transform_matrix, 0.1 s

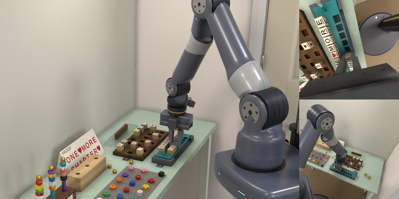R 153 -364 48, 1 0 -100, -67 75 0, 19. Base. Camera 940 1095 836, -40 -85 -35, -91 42 2
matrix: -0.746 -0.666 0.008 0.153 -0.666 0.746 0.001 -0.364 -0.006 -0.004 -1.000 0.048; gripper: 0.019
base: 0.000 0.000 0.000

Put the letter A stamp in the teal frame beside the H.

matrix: -0.746 -0.666 0.007 0.154 -0.666 0.746 0.001 -0.363 -0.006 -0.004 -1.000 0.043; gripper: 0.000
